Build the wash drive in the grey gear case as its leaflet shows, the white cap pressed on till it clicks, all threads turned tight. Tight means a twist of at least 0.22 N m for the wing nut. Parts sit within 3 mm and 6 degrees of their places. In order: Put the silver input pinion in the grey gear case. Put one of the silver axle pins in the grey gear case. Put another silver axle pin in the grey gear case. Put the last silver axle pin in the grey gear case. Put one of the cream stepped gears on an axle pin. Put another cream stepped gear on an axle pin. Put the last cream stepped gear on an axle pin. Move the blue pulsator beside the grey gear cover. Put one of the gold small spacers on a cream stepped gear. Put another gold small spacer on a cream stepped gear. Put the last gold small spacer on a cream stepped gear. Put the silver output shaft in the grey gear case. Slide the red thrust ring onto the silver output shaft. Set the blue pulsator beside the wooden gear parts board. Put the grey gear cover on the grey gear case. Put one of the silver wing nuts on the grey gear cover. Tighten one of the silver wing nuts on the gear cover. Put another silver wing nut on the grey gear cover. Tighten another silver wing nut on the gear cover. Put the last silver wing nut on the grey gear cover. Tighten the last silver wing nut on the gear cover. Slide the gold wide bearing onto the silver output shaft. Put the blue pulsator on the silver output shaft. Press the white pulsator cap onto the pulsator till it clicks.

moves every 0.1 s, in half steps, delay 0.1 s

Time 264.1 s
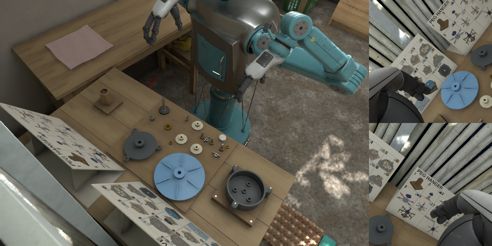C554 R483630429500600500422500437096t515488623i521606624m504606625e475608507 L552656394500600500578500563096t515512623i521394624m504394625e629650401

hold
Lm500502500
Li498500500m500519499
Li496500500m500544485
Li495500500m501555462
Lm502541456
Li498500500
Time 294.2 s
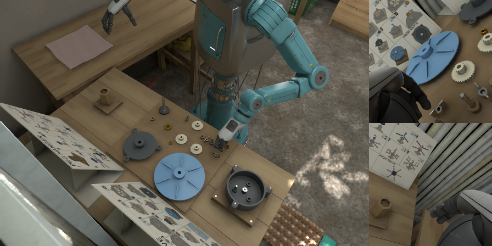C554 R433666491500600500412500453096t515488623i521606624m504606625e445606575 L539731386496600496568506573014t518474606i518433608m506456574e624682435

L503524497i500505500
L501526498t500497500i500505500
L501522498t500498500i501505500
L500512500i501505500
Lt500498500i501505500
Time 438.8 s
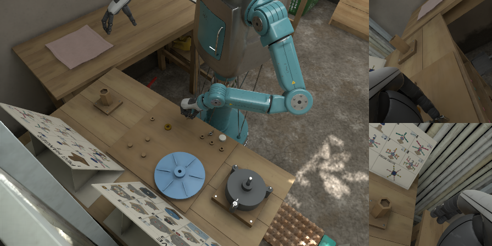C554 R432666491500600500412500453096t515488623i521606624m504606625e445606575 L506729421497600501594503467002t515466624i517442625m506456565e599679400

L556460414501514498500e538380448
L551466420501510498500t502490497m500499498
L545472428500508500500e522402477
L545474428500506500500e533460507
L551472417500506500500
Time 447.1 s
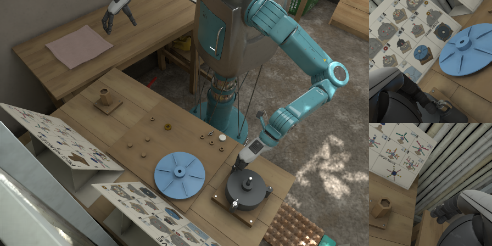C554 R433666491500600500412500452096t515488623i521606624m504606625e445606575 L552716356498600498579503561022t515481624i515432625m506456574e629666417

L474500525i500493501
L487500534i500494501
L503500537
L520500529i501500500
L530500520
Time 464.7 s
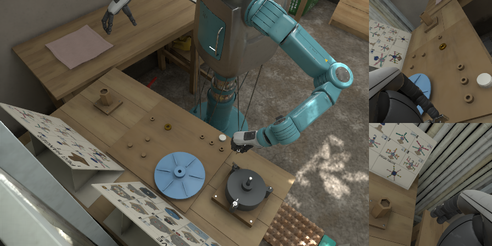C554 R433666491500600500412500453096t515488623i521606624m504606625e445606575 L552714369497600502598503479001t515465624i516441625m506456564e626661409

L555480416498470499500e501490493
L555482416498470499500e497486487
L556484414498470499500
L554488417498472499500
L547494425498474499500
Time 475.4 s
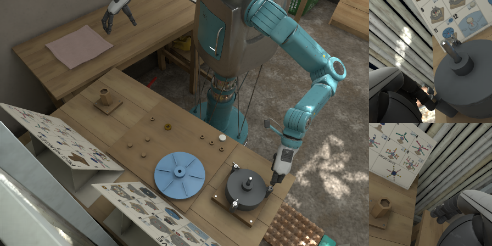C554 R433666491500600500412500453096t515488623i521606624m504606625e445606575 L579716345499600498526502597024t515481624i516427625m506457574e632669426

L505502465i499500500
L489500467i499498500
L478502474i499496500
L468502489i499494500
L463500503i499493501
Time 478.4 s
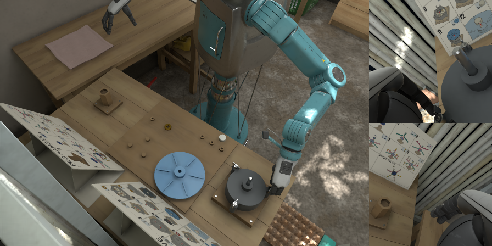C554 R433666491500600500412500453096t515488623i521606624m504606625e445606575 L575717335499600498525502597012t515472624i515434625m506457574e627668417

L498500499500506500500t500495499i501504499m500500497
L499500502500536500500t500495499m500500497
L499500502501566498500m500500497
L500500500500580497500t500497499m500500497
L498500499498584499500m500500497
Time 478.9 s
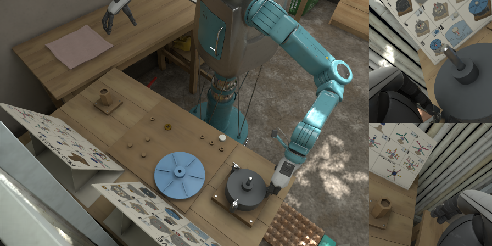C554 R433666491500600500412500452096t515488623i521606624m504606625e445606575 L576717335500600499555501584010t516470624i515434625m507457569e629663416

L497500500500582500500t500496499
L496500502500578500500t499495499i501505499m500499498
L496500505500570500500t499494499i501507499m500499498
L495500506500562500500t499492498m500499498
L495500509501554498500t499493498i501509498m500499498
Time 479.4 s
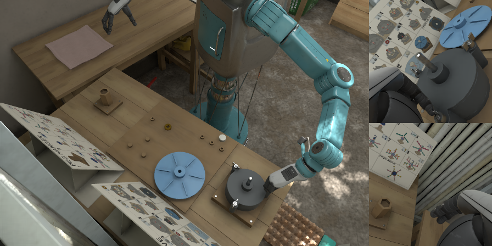C554 R433666491500600500412500453096t515488623i521606624m504606625e445606575 L576717334499600497595501530009t517469624i515434625m507456565e625659407

L495500512501548498500t500492498i502509498m500500498
L495500512501542498500t499491498
L497500513503538497500m500500499
L497500513503524497500i502509498
L498500514503512500500
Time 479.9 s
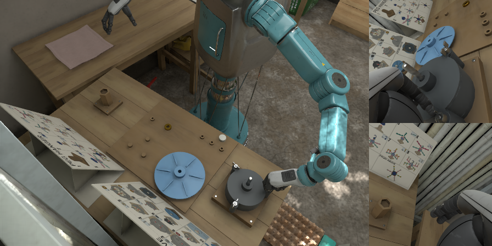C554 R433666490500600500412500453096t515488623i521606624m504606625e445606575 L575717333499600497600500493011t517471624i515435625m507455563e617657398

hold
hold
L500498503500500500500
hold
Lt499489497i502509497
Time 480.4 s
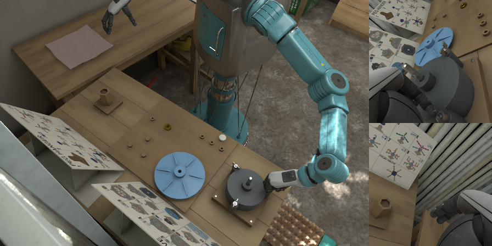C554 R433666491500600500412500453096t515488623i521606624m504606625e445606575 L576716333499600496600501493008t516469624i515437625m507455563e616657397

hold
Lt502496499i500503499
Lt502500500i500501500m500500502
Lm500501503
L500500500500500500500
Li500502500m500500502
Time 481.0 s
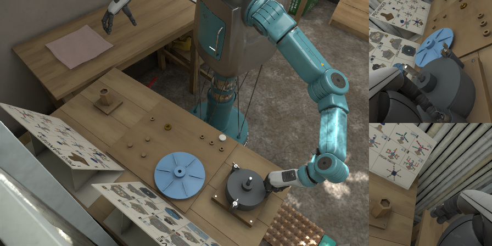C554 R433666491500600500412500453096t515488623i521606624m504606625e445606575 L575716333498600496600501492000t514463622i516440624m507456564e616657397

Lt502500500
Lt501499500i500502500
L500500500500500500500
Lm500500501
Lt501499500i500503499
Lt501498500i500504499m499500500
L500500503501498498500m500500499
L499504510505476497500t501501500i500501499m500500501
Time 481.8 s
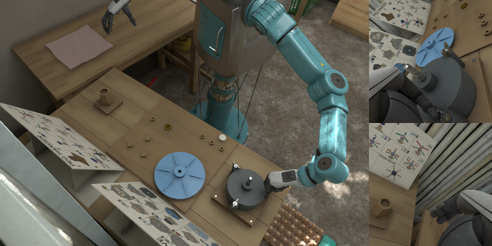C554 R433666491500600500412500453096t515488623i521606624m504606625e445606575 L575716333498600496600502492000t515462622i516442624m506456566e616657396

L500504518506450499500t501507502i500496501m500500502
L503482518503458500500t501511502i499491502m500501508
L503456515502482501500t504512502i499491502
L501434511t507513503i499493501
L500428503t503506501i500497500e513472497
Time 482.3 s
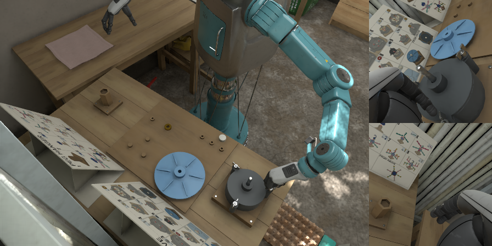C554 R433666491500600500412500453096t515488623i521606624m504606625e445606575 L575710335499600498598501518010t514471624i515434626m507457573e623658403

L501454498t500501500i500499500e507478495
L498482499t499498500i500501500e500496497
Le498502499
L500500500t500499500
hold
Lt500503501i500496501
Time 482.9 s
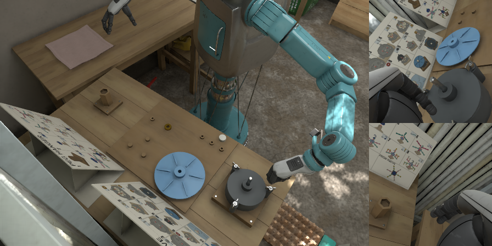C554 R433666491500600500412500453096t515488623i521606624m504606625e445606575 L575702335499600498598501518012t515473625i515433626m507457574e624655404

Lt500515502i499483502
Lt500528501i500471500
Lt500534498i500468497
Lt500526496i501477496
hold
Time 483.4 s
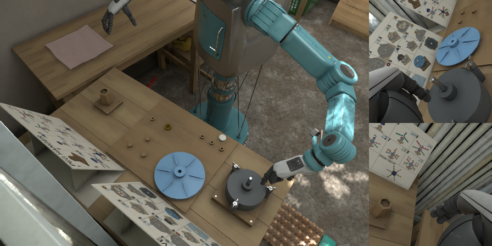C554 R433666491500600500412500453096t515488623i521606624m504606625e445606575 L575702335499600498598501518059t515503625i515401626m507457574e624655404

hold
hold
hold
hold
L491482508500498500500t500496501i500501500
L476466519502494501500t500488502i499506502
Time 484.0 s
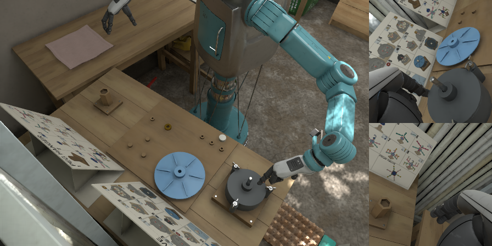C554 R433666491500600500412500453096t515488623i521606624m504606625e445606575 L575701335499600498598501518071t515512623i515394624m507457574e624655404

L454472540503486503500t501485501i500511502
L433488556505482504500t500485496i500515499
L425504565506480502500t500489491i500512497
L421514567505478504500t501488483i500509490e505526522
L421518567505478504500t501491486i501510484e500528518
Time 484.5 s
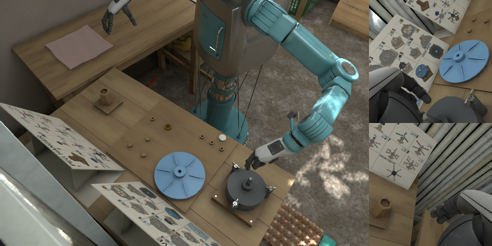C554 R433666491500600500412500453096t515488623i521606624m504606625e445606575 L560698349498600501595502533042t515491618i515412623m507457574e628656408

L421522567506478505500t500495492i501511486e498518509
L422526565505478507500t499496497i500504493
L422528565505478507500t500497499i500503498
L422528565506478505500t500497499i500502499
L422530565505478504500i500500499
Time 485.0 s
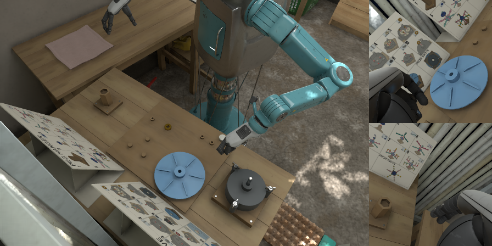C554 R433666491500600500412500453096t515488623i521606624m504606625e445606575 L538704367493600504586504551027t516482607i516423608m507457574e627661410

L423532564505478504500i500501499
L425534565505478504500i500501500
L426534563505478504500
L426536563503480505500e435568500
L426538563505480507500
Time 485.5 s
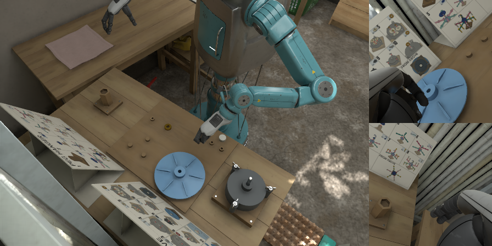C554 R433666491500600500412500453096t515488623i521606624m504606625e445606575 L517713384490599506573504568025t516481606i516425607m507457574e615670404

L425538565506480505500
L426540563505480504500
L425540562505480504500
L426542563505480504500
L429544563505480504500
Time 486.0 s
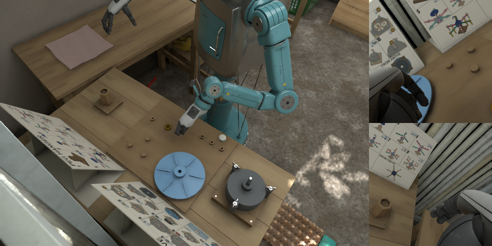C554 R433666491500600500412500453096t515488623i521606624m504606625e445606575 L497724401484598508559503581025t516481606i516425607m507457574e593692414

L435544555503482503500
L445540548503484503500
L461536535502490501500
L476530522502494501500
L489518509
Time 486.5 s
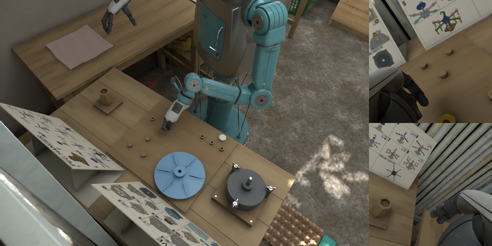C554 R433666491500600500412500453096t515488623i521606624m504606625e445606575 L482735414481598508547502588025t516481606i516425607m507457574e576703429

hold
hold
L500500500
L500502500
L497514500e501500496
L497528500e503500497
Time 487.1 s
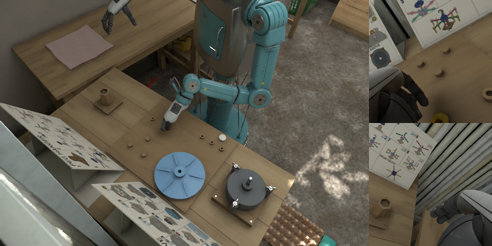C554 R433666491500600500412500453096t515488623i521606624m504606625e445606575 L481737415481598508546502589025t516481606i516425607m507457574e575703431

L498530499
L500526500
L500514500
hold
L500500500
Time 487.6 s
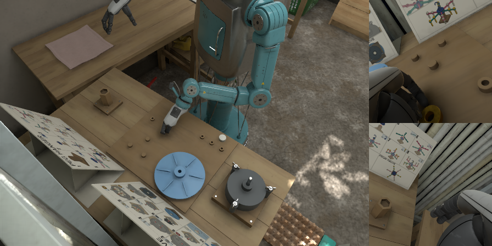C554 R433666491500600500412500453096t515488623i521606624m504606625e445606575 L481743415481598508546501589025t516481606i516425607m507457574e575703431

hold
Lt500498500i500503500
Lt501496500i501505500
hold
Lt501497500i501505500
Li500505500
Lt500498500i500505500
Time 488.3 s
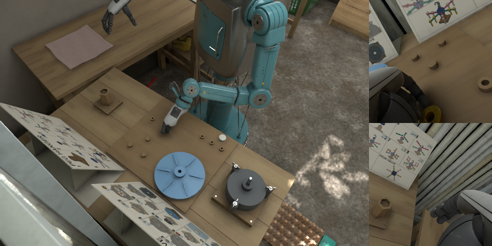C554 R433666491500600500412500453096t515488623i521606624m504606625e445606575 L481743415481598508546502589018t517477606i517431608m507457574e575703431

Lt500497500i500505500
Lt500500499i500501499
Lt500498499i500502499m500500498
Lt500496499i501504498m500500497
Lt500496499m500500497
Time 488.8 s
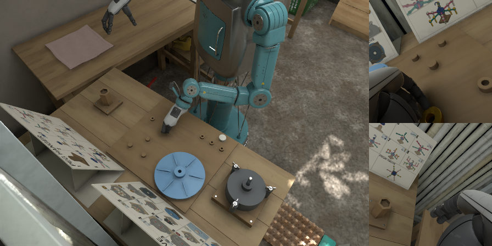C554 R433666491500600500412500453096t515488623i521606624m504606625e445606575 L481743415481598508546502589015t517476606i517434608m507457573e575703431

Lt501495499i501506498m500500497
Lm500500497
Lm500500497
Lm500500497
L500498500
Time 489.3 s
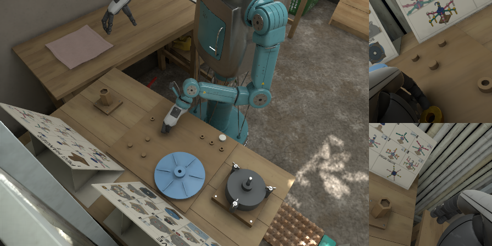C554 R433666491500600500412500453096t515488623i521606624m504606625e445606575 L481743415481598508546502589014t517475607i517434608m507457568e575703431

L501482498t500496498m500500497
L506464492499496502500
L526454472500486500500
L547452450500478500500m500499498
L558456439500476500500e534490479
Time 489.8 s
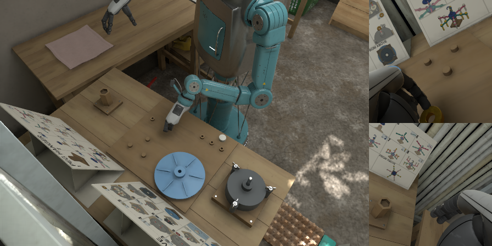C554 R433666491500600500412500453096t515488623i521606624m504606625e445606575 L485735411480598507540502592014t517474607i517434608m507457565e576703430

L565458435500476500500
L566460430500476497500
L566462430500478497500
L565464432498482499500
L566462430500484500500e544476472
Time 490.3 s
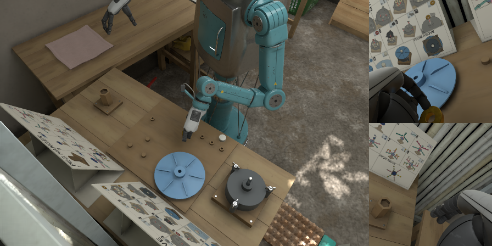C554 R433666491500600500412500453096t515488623i521606624m504606625e445606575 L502724392479598502520502598014t517474607i517434608m507456563e586700424

L569464430500486500500e546472470
L567466429498488499500e546472476
L566466430498490499500e544472479
L567466429500492500500
L567468429500494500500
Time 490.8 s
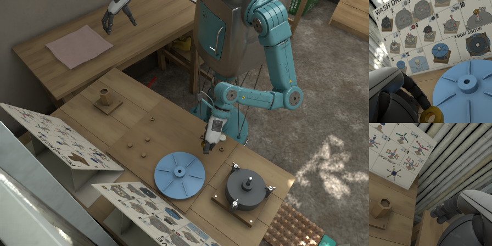C554 R433666491500600500412500453096t515488623i521606624m504606625e445606575 L520714373479598500509502600014t517474607i517434608m507456563e598693418

L567468429498494499500
L569468430
L569470427
L569472427500498500500
L567474429
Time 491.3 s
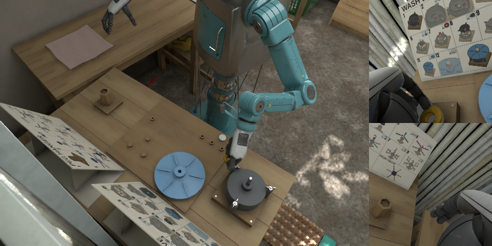C554 R433666491500600500412500453096t515488623i521606624m504606625e445606575 L539706353479598499505502600014t517474607i517434608m507456563e609685415

L562480435498498499500e520474488
L556486442
L542498457
L527506471
L514506486
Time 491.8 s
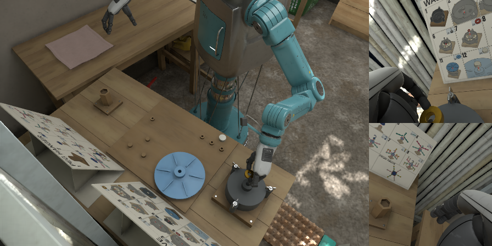C554 R433666491500600500412500453096t515488623i521606624m504606625e445606575 L553702338479598499504502600014t517474607i517434608m507456563e613680413

hold
hold
hold
L499502502504500501500
L497504500507500504500
L498508499507500504500
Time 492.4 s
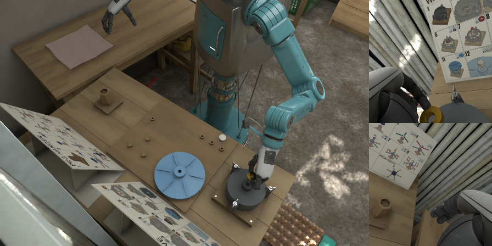C554 R433666491500600500412500453096t515488623i521606624m504606625e445606575 L554703337479598500504501600014t517474607i517434608m507456563e613680413

L500516500
L500524500
L500530500
L500536500
L500542500
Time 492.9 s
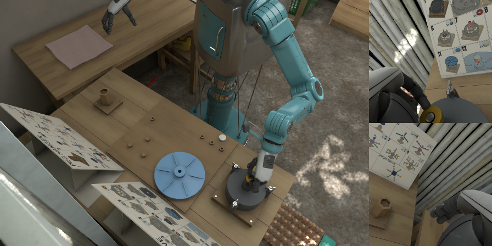C554 R433666491500600500412500453096t515488623i521606624m504606625e445606575 L554708337478597503504498600014t517474607i517434608m507456563e613681413

L500536500
L500524500
L499512502
hold
L500500500
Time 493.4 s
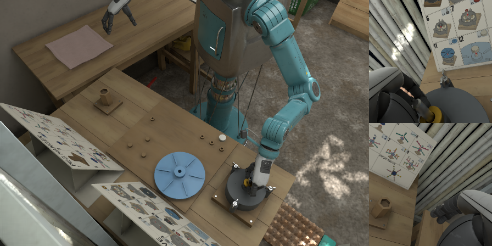C554 R433666491500600500412500453096t515488623i521606624m504606625e445606575 L554716337478597503504498600014t517474607i517434608m507456563e612683416

hold
Lt500497498i501505498
L500498500t500499500i500502500
Lt500501500i500499500
L500496500t500502500i500499500
Lt500502500i500498500
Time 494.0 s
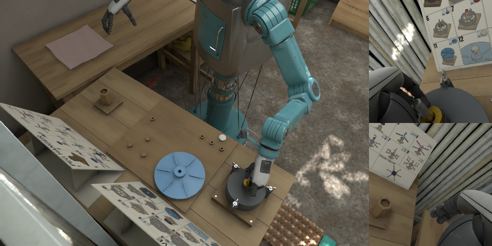C554 R433666491500600500412500453096t515488623i521606624m504606625e445606575 L554716337478597503504498600016t517475607i517433608m507456563e612683416

L500496500t500503500i500498500
L500494500t499505500i499494500m500500502
L500482500i499494499m500501506
L500468500m500500506
L500454500m500500506
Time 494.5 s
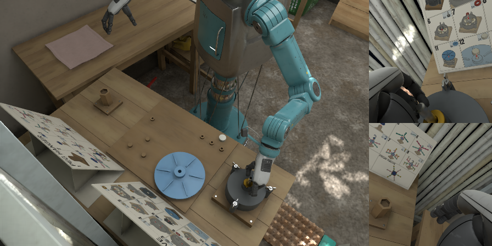C554 R433666491500600500412500453096t515488623i521606624m504606625e445606575 L554713337477597503504498600024t516481607i516426608m507456567e612683415

L500444500m500500505
L500444500t500500499
L500452500m500500503e505480481
L498472499
hold
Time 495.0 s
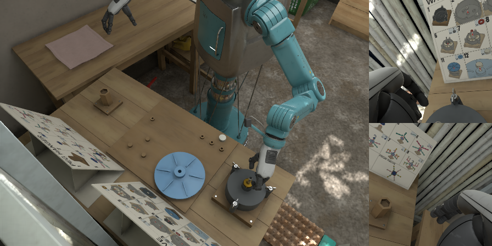C554 R433666491500600500412500453096t515488623i521606624m504606625e445606575 L554699337477597503504498600025t516481606i516425607m507456574e613679411

L500498500
hold
hold
L500502500t500502504i500496506m499500504
Lt502509513i500487515m499498521
Lt502520517i502476516m498478542
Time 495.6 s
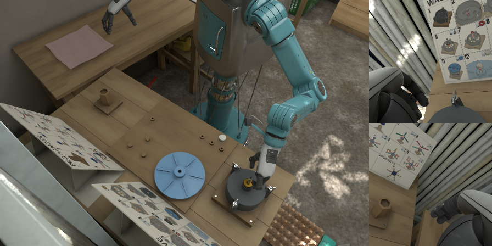C554 R433666491500600500412500453096t515488623i521606624m504606625e445606575 L554699337477597503504498600026t516481607i516424609m506456575e613678410

Lt499527512i504475509m498445544
Lt498522504i505485502m499447528
Lt499511500i503494499m500460508
Lt499505499i502498500m500482500
hold
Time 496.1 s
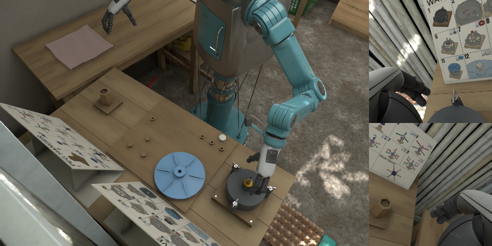C554 R433666491500600500412500453096t515488623i521606624m504606625e445606575 L554699337477597503504498600096t516511623i521395624m504402626e613678410

Lt499501500
hold
Lt500495501i500502500m500501500
L487496503t500488501i500507501m500507500
L471492510t500487501i500511501m500512500
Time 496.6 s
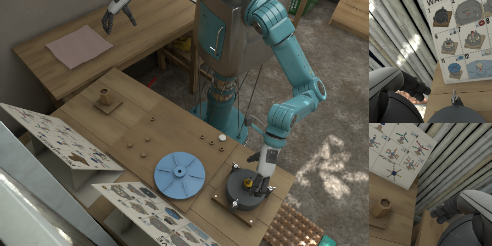C554 R433666491500600500412500453096t515488623i521606624m504606625e445606575 L554699337477597503504498600096t515509624i521396624m504395625e613678410

L447500516t500487500i500514501m500512500
L428514523t500488500i500513500m500512500
L414524528498502499500t500494500i500511500m500512500
L410532529500502497500t500495500i500505500m500505500
L410536529500502497500i500503500m500504500
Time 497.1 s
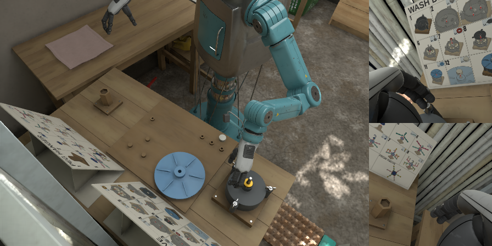C554 R433666491500600500412500453096t515488623i521606624m504606625e445606575 L536702343479598502505499600063t516492624i521415625m504414625e607679406

L413536529498504496500t500494500i500502500m500499500
L413538529498506493500t499500500i500501500m500501500
L412540528498508490500t499500500m500502500
L413542529496510489500
L414544528496510486500
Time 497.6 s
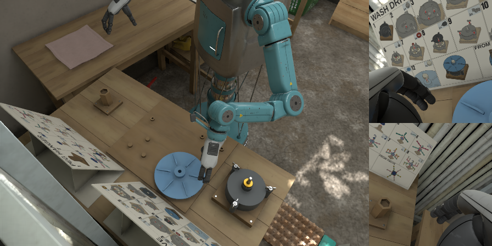C554 R433666491500600500412500453096t515488623i521606624m504606625e445606575 L513713351486599502510500600058t515489624i521417625m504416625e591682400

L421544526494512485500
L432544522494512485500
L452540517496510489500
L470534511498506493500
L488522505
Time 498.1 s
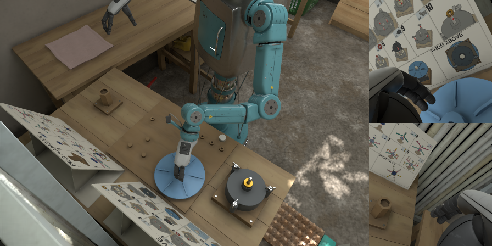C554 R432666491500600500412500453096t515488623i521606624m504606625e445606575 L496724357499600498519502598058t515489624i521417625m504417625e572687401

L496510502
hold
hold
L503514500t500499500i500501500m500501500
L501526498t500495500i500505500m500505500
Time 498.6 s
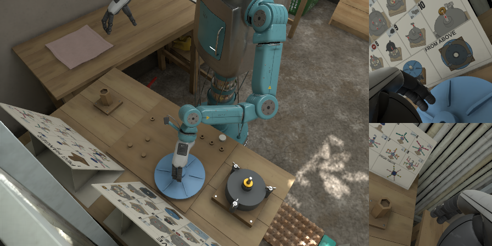C554 R433666491500600500412500453096t515488623i521606624m504606625e445606575 L494726357499600498520502598057t515489624i521417625m504417625e570687402

L500530500
L500524500t500495500i500505500m500505500
L500514500t500496500i500505500m500505500
Lt500496500i500505500m500505500
Lt500496500i500505500m500505500
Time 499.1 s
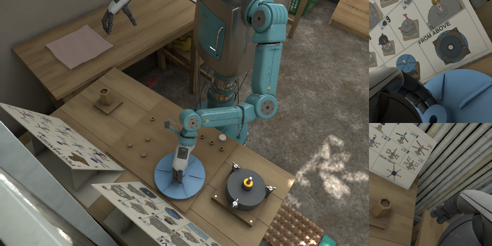C554 R433666491500600500412500453096t515488623i521606624m504606625e445606575 L495732357499600498519502598044t515483624i521424625m504424625e570689404

Lt500496500i500505500m500505500
Lt500496500i500505500m500505500
Lt500501500i500501500m500502500
Lt501491499i500506499m500503499
Lt502480496i499512497m500505498
Lt502472492i499517495m500508497
hold
L500496500t502477494i499516496m500509498
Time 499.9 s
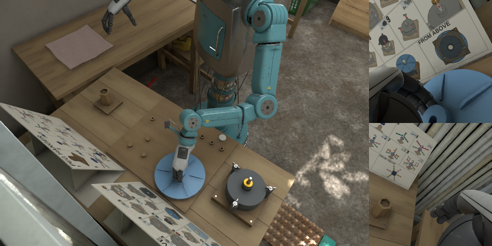C554 R433666491500600500412500453096t515488623i521606624m504606625e445606575 L495732357499600498520502598035t515479624i521429625m504429625e570689404

L501478498t501482496i500513497m501507498
L504456498500502500500
L512432495500504500500e513478475
L522416492500506500500t501480495i499513497m500508498e523470470
L537410487500508500500t502477494i499515496m500509497e535466467
